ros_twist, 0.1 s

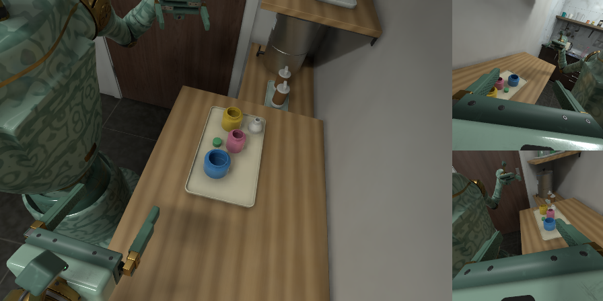R 395 -208 271, 7 96 -27, 100 -6 1, 110. L 353 301 278, 44 -89 -12, -89 -45 5, 110. Base. Camera 535 -318 643, 1 57 -82, 97 19 14

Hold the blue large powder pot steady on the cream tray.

right_twist: {linear: {x: 0.000, y: 0.000, z: 0.000}, angular: {x: 0.00, y: 0.00, z: 0.00}}
right_gripper: {position: 0.110}
left_twist: {linear: {x: 0.000, y: 0.000, z: 0.000}, angular: {x: 0.00, y: 0.00, z: 0.00}}
left_gripper: {position: 0.110}
cmd_vel: {linear: {x: -0.166, y: -0.094}, angular: {z: -0.43}}
